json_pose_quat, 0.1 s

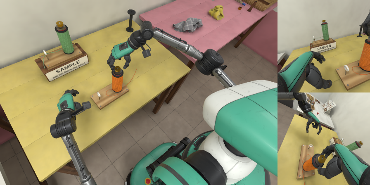R 615 68 204, -1 1 -100, 43 91 0, 39, tips 15 22 124, 25 77 126, 6 75 126, -10 41 66, -22 39 59. L 597 297 114, 23 -48 -85, -97 -8 -21, 67, tips 15 -5 124, 24 -87 125, 6 -87 126, -10 -40 66, -21 -39 60. Base. Camera 214 343 777, 35 -40 -85, -59 -80 13
{"right": {"position": [0.615, 0.068, 0.204], "rotation": [0.003, -0.218, -0.976, -0.002], "gripper": 0.039, "thumb": [0.015, 0.022, 0.124], "index": [0.025, 0.077, 0.126], "middle": [0.006, 0.075, 0.126], "ring": [-0.010, 0.041, 0.066], "little": [-0.022, 0.039, 0.059]}, "left": {"position": [0.597, 0.297, 0.114], "rotation": [0.098, 0.687, -0.671, 0.260], "gripper": 0.067, "thumb": [0.015, -0.005, 0.124], "index": [0.024, -0.087, 0.125], "middle": [0.006, -0.087, 0.126], "ring": [-0.010, -0.040, 0.066], "little": [-0.021, -0.039, 0.060]}, "base": [0.000, 0.000, 0.000]}

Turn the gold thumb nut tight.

{"right": {"position": [0.627, 0.053, 0.203], "rotation": [0.001, -0.221, -0.975, -0.001], "gripper": 0.023, "thumb": [0.015, 0.023, 0.124], "index": [0.024, 0.071, 0.125], "middle": [0.006, 0.071, 0.124], "ring": [-0.010, 0.041, 0.065], "little": [-0.021, 0.039, 0.059]}, "left": {"position": [0.597, 0.297, 0.115], "index": [0.024, -0.088, 0.125], "middle": [0.006, -0.088, 0.126], "ring": [-0.010, -0.040, 0.065], "little": [-0.021, -0.039, 0.059]}}
